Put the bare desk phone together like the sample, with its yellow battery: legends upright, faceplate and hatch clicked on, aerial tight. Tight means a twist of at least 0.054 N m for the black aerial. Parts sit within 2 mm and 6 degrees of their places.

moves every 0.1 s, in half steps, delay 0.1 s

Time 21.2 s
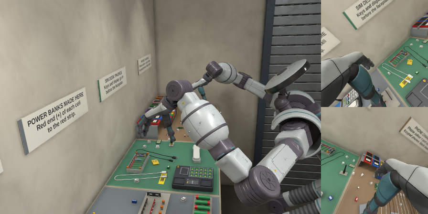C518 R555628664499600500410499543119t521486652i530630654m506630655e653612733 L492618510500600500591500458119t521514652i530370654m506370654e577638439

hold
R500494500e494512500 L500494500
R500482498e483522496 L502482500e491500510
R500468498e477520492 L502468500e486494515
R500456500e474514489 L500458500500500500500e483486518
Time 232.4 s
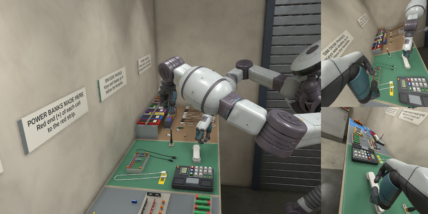C518 R558672600495600495431493428004t524540633i527576636m509554592e647585704 L505598525500600500532500405010t524463633i526420636m509445593e588584430

R515502582501462496500e553578536
R518504593500456498500e554576532
R520500604500452498500e542550521
R525502615503446497500e532530514
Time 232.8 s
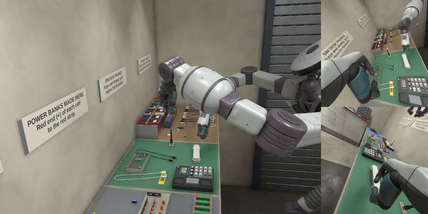C518 R562672620497600495458494409004t524541633i527576636m509554592e662602713 L505598525500600500532500405010t524463633i526420636m509445593e588584430

R525502626503440497500e522520510
R525504632502436499500e513514505
R526506634504436499500e498508500
R526508634505436497500e491502496
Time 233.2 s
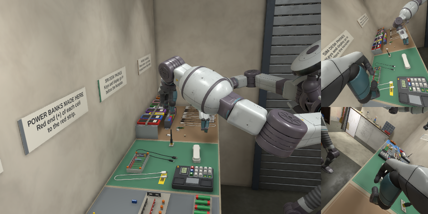C518 R567673644499600496496496400004t524541633i527576636m509554592e666605715 L506598525500600500532500405010t524463633i526420636m509445593e588584430

R529514633505436497500e487504495
R527520630507436498500e485504494
R526528628507438498500e479498493
R521530614506446500500e483494494
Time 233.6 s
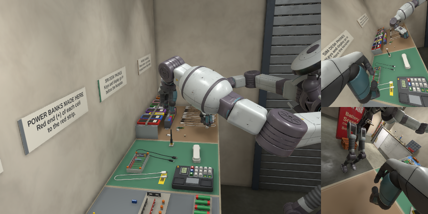C518 R574675673499600497543498410004t524541633i527576636m509554592e665606714 L506598525500600500532500405010t524463633i526420636m509445593e588584430

R519532597506454500500e487498495
R517530574505464497500
R512522550505476497500
R506514526504488499500
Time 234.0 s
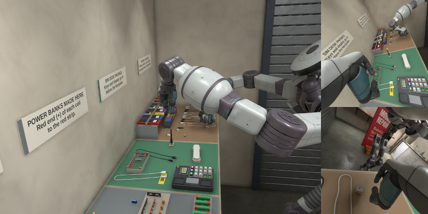C518 R578682694499600498571499430004t524541633i527576636m509554592e663606713 L506598525500600500532500405010t524463633i526420636m509445593e588584430

R502504509504496499500
hold
hold
R504516516502498499500t500498500i499502500
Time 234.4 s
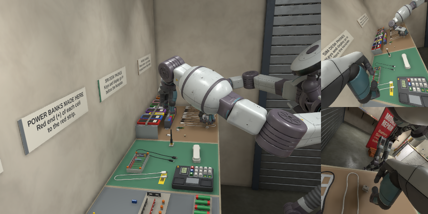C518 R579683697500600500575500434004t524541633i527576636m509554592e663607713 L505598525500600500532500405010t524463633i526420636m509445593e588584430

R509530531t500497500i499504500
R508532525
R504528509i500502500
R500520500
